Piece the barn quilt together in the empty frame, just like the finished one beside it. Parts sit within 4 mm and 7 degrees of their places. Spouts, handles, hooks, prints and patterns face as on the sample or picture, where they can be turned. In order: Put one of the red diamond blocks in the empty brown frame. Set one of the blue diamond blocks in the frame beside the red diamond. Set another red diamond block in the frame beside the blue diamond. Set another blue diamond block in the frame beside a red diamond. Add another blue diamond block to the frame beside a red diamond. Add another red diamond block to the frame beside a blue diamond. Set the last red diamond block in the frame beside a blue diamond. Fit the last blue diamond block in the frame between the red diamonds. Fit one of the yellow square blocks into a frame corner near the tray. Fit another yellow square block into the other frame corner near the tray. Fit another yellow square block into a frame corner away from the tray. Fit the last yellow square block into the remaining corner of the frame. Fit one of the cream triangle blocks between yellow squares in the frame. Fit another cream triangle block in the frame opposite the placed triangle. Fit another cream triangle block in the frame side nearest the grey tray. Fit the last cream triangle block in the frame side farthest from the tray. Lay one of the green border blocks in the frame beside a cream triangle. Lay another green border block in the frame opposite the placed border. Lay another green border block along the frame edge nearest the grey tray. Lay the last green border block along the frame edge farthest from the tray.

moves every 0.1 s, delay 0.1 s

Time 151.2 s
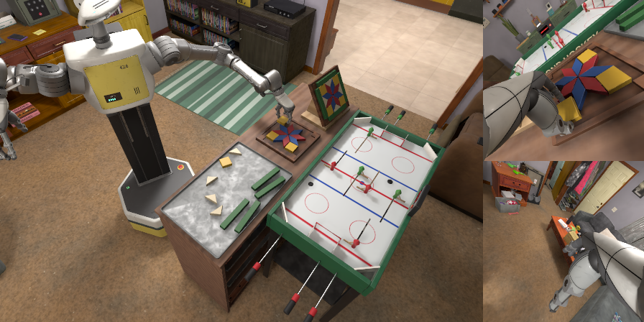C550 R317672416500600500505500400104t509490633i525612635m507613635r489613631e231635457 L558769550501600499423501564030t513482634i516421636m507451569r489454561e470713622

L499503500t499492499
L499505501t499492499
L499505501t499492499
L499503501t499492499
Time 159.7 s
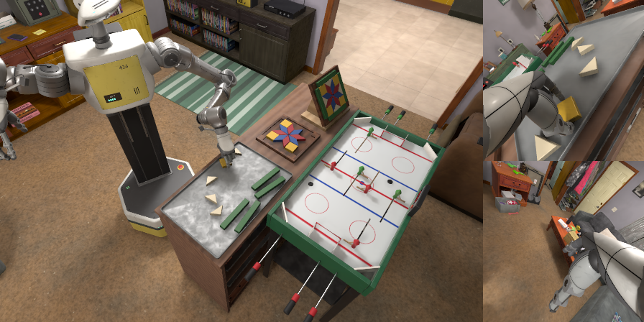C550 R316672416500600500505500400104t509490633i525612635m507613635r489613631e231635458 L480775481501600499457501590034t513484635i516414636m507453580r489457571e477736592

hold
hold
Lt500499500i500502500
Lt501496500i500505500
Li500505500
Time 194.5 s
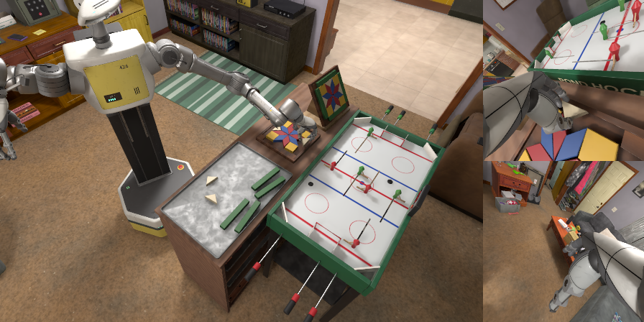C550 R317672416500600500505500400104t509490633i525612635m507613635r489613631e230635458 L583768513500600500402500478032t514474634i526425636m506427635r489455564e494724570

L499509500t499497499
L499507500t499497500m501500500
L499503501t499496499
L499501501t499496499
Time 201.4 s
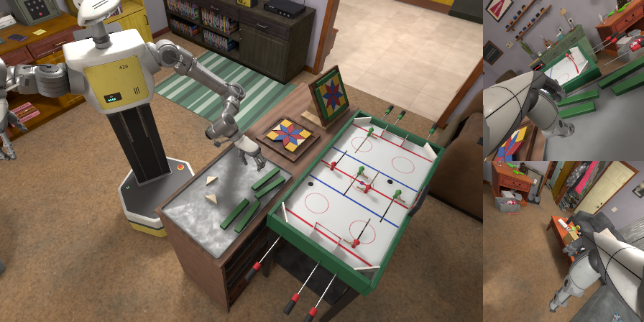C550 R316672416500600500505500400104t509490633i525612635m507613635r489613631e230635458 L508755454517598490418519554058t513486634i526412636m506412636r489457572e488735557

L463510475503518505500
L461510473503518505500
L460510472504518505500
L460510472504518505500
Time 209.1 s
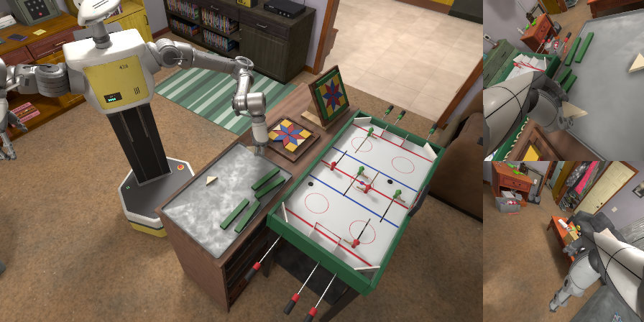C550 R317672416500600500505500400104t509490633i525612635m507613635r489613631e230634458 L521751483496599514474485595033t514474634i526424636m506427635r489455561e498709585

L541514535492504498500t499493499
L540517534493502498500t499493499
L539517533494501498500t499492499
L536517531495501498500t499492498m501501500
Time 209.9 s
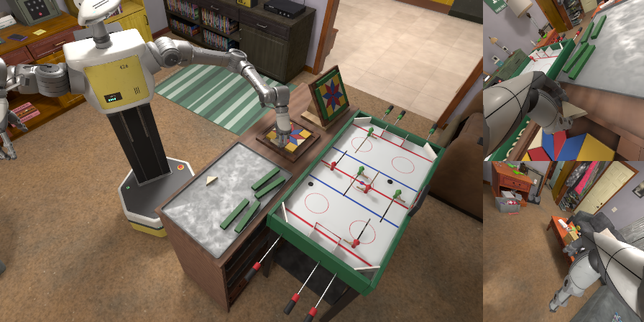C550 R317672416500600500505500400104t509490633i525612635m507613635r489613631e230635458 L549765505500600498478501598033t515474634i526424636m507426635r489455561e491710599

L502505503t499493499
L500501501t499492499
Lt499492499
Lt499492498m500502499
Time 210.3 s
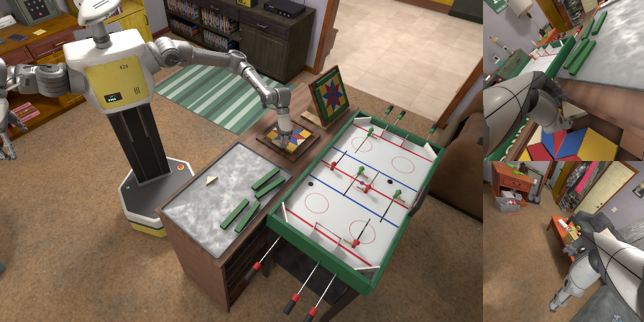C550 R317672416500600500505500400104t509490633i525612635m507613635r489613631e231635458 L550767506500600499478501597033t514474634i526424636m507426635r489455561e491711599

Lt499493498i500506499
Lt499493498
L499497500t499493499
Lt499492499i499505499
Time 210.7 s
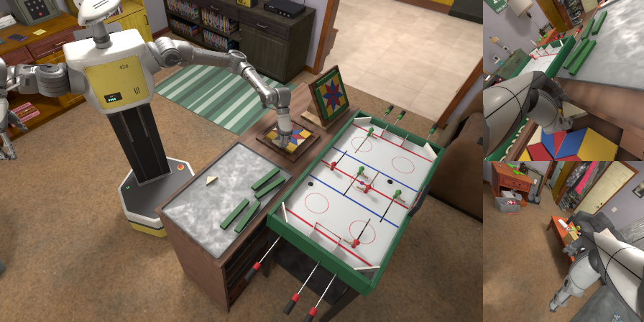C550 R317672416500600500505500400104t509490633i525612635m507613635r489613631e230635458 L550767506500600499478501597033t514474634i527424636m507427635r489455561e491711599

Lt499492499
Lt499492498
Lt499492498
Lt499493498
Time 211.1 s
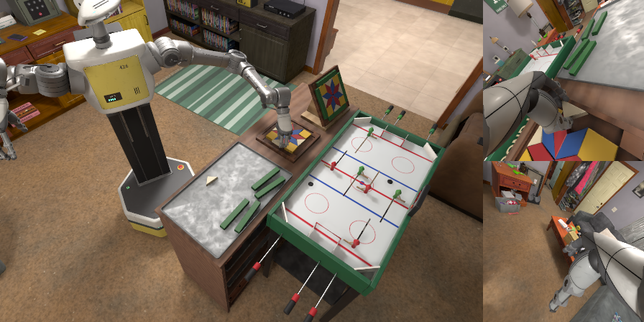C550 R317672416500600500505500400104t509490633i525612635m507613635r489613631e230635458 L550766506500600499478501597033t515474634i527424636m507426635r489455561e491711599

L499500500t499493499
L499504500500498500500t499493499
L499508500t499492499
L499510500t499492498
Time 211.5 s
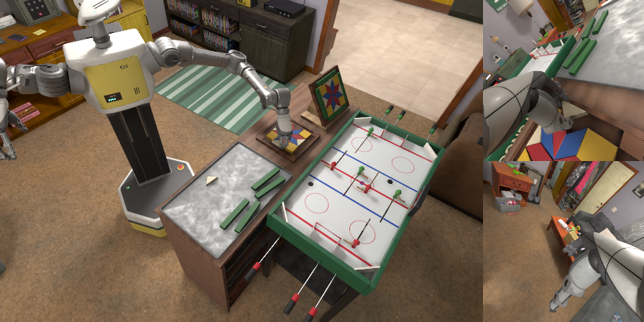C550 R317672416500600500505500400104t509490633i525612635m507613635r489613631e230635458 L550768506500600499476501597033t514474634i526424636m507426635r489455561e490712599

L499510501t499492498
L499507501t499493498
L499504501t499493499
Lt499493499
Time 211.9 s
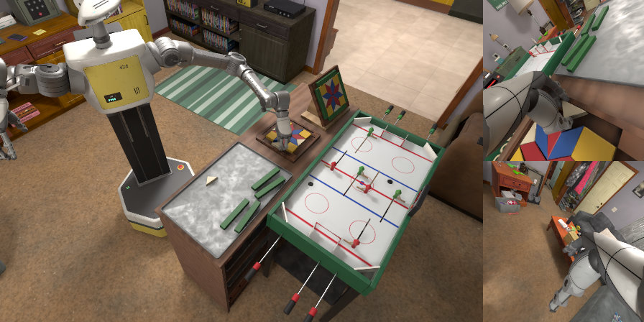C550 R317672416500600500505500400104t509490633i525612635m507613635r489613631e230635458 L550772506500600499476501597033t515474634i526424636m507426635r489455561e490714598

L499499500t500492499
Lt500492499m500501500
Lt500492499
Lt499506500i499496501m500501500
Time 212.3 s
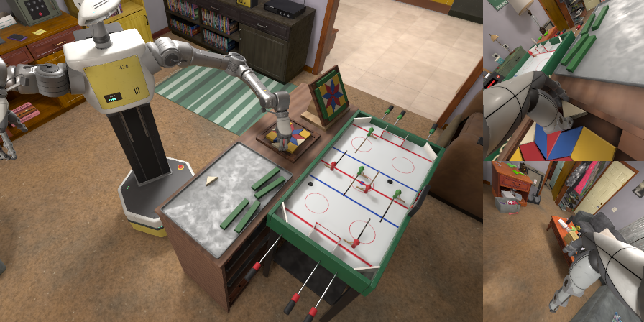C550 R317672416500600500505500400104t509490633i525612635m507613635r489613631e230635458 L550772506500600499476501597033t514474634i527424636m507426635r489455561e490714598

hold
Lt499507500i499496500m500500499
Lt499505500i499497500
Lt500502500i500497500
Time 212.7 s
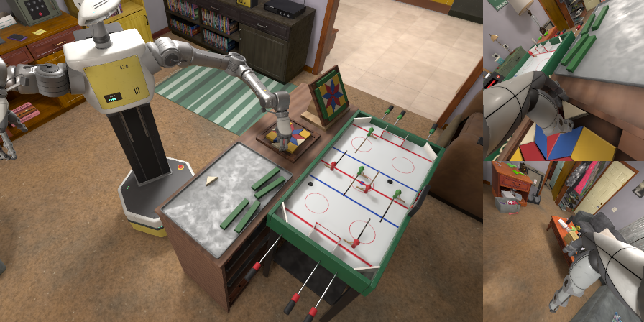C550 R317672416500600500505500400104t509490633i525612635m507613635r489613631e230635458 L550772506500600499476501597042t513481634i525419636m507426634r489455561e490714598

Li501497500m500500501
Lt500499500
Li501497500
Li500497500
hold
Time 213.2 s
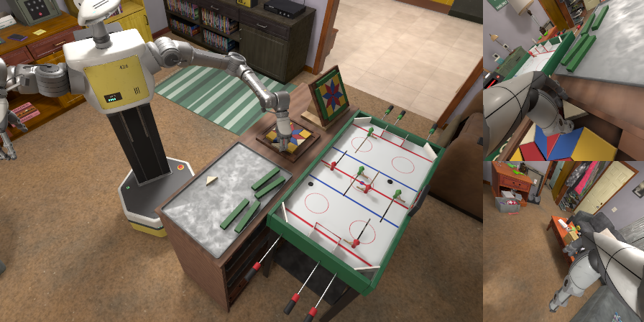C550 R317672416500600500505500400104t509490633i525612635m507613635r489613631e230635458 L550772506500600499476501597044t513481634i526414636m507426635r489455561e490714598

Li500498500
Li500498500
Li500498500
L499495500503500501500i499504499m500491500r500501506
L500489498509500502500
L495486499511500502500r500501506
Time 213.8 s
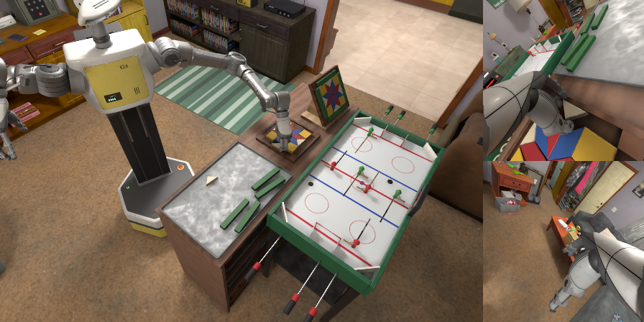C550 R317672416500600500505500400104t509490633i525612635m507613635r489613631e230635458 L550770506499600504476496597047t513481634i525416636m507419635r489456566e492711596

L485488502510500502500r500501505
L477493505507500502500
L476496506506500502500
L481501505505500501500
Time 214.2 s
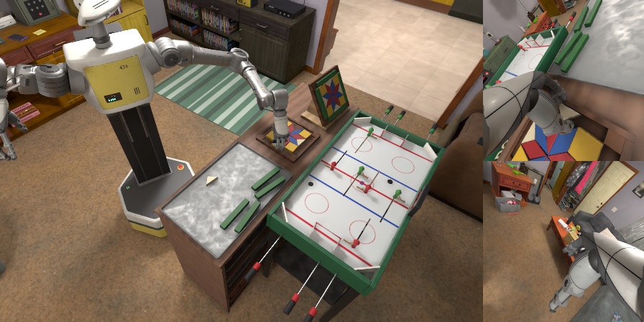C550 R317672416500600500505500400104t509490633i525612635m507613635r489613631e230635458 L542767507496599516476483596047t513481634i525417635m507417635r489457571e493707597

L489507502503500501500
L496508502
L501505505
L504501508
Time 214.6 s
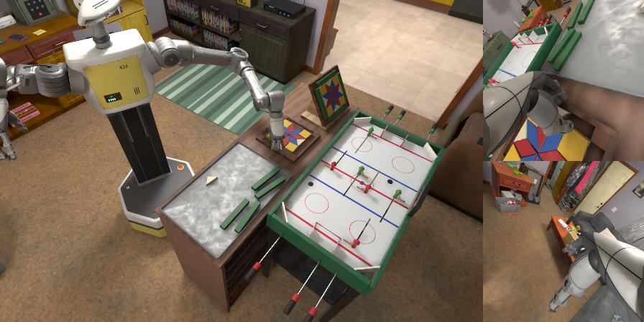C550 R317672415500600500505500400104t509490633i525612635m507613635r489613631e231635458 L540770509495598519476480595047t513481634i525417635m507417635r489457571e493707598

L505500511
L505499512
L505500511
L505499509
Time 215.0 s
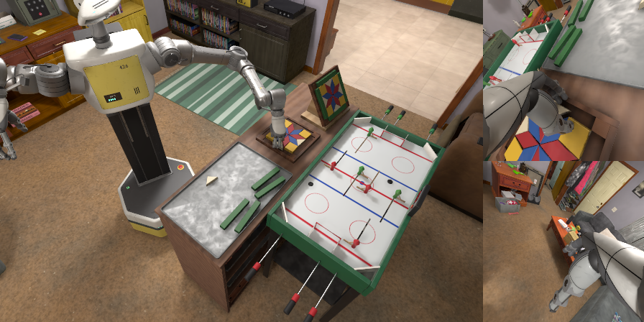C550 R317672416500600500505500400104t509490633i525612635m507613635r489613631e230635458 L542770513495598519476481595047t513481634i525417635m507417635r489457571e492706600

L503499506
hold
hold
L499499501
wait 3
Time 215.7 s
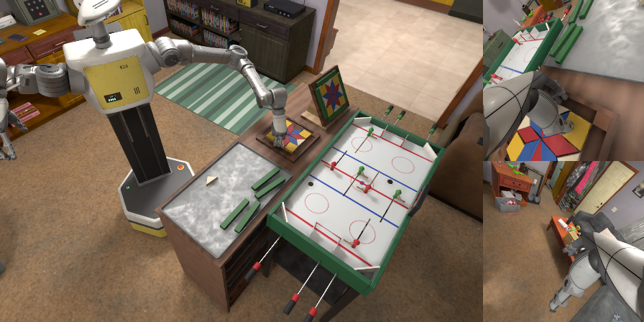C550 R317672416500600500505500400104t509490633i525612635m507613635r489613631e231635458 L543770515495598519476481595047t513481634i525417635m507417635r489457571e492706601

L499498500t500502500i500499500m500499500
L498495499t499505500i500496500m500495500
L497488499i500495500
L494480498
L487472493
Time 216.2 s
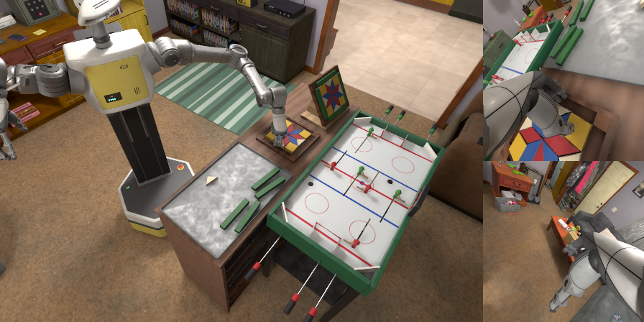C550 R317672416500600500505500400104t509490633i525612635m507613635r489613631e231635458 L542766514495598519476481595056t513485634i525412635m507413635r489457571e492703601

L477467487
L468469481501500500500
L461474476
L457480471
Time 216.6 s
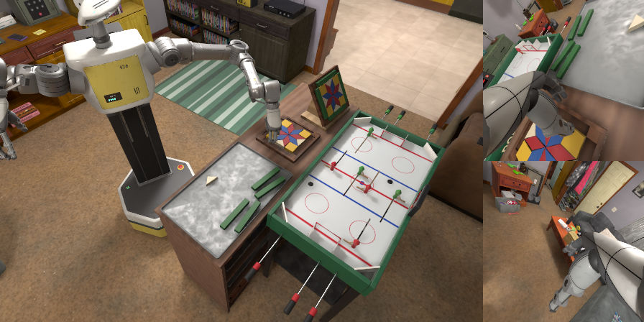C550 R317672416500600500505500400104t509490633i525612635m507613635r489613631e231635458 L530754506496598520476480595057t513486634i525412635m507412635r489457571e494699601

L455485469e506508485
L454490469499500501500
L454494468
L455497468498500500500
